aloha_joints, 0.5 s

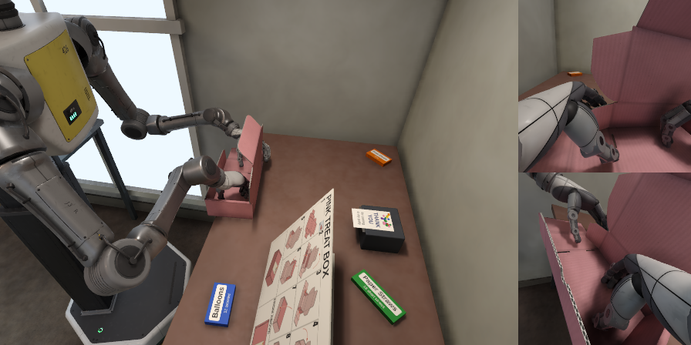R joints 29 30 -68 110 11 -61 59, 512 0 799, -4 12 -99, 89 45 2, 60, tips 12 11 134, 25 89 136, 6 86 134, -11 89 131. L joints 4 15 -8 103 52 -49 12, 597 154 828, 10 -73 -68, -98 5 -20, 84, tips 10 -1 134, 25 -102 135, 7 -101 135, -12 -101 131. Torso joints 797. Base. Camera 553 -761 1551, 5 76 -65, 100 -8 -1
[0.074, 0.264, -0.148, 1.801, 0.910, -0.849, 0.209, 0.81, 0.010, -0.001, 0.134, 0.025, -0.102, 0.135, 0.007, -0.101, 0.135, -0.012, -0.101, 0.131, 0.514, 0.530, -1.195, 1.912, 0.184, -1.064, 1.035, 0.58, 0.012, 0.011, 0.134, 0.025, 0.089, 0.136, 0.006, 0.086, 0.134, -0.011, 0.089, 0.131, 0.797, 0.000, 0.000, 0.000]

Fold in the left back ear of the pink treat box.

[0.096, 0.218, -0.205, 1.862, 0.448, -0.948, 0.329, 0.56, 0.013, -0.014, 0.134, 0.025, -0.088, 0.135, 0.007, -0.088, 0.135, -0.012, -0.088, 0.131, 0.494, 0.524, -1.198, 1.876, 0.167, -1.024, 1.037, 0.59, 0.012, 0.015, 0.135, 0.025, 0.089, 0.136, 0.005, 0.096, 0.137, -0.011, 0.089, 0.131, 0.796, 0.000, 0.000, 0.000]
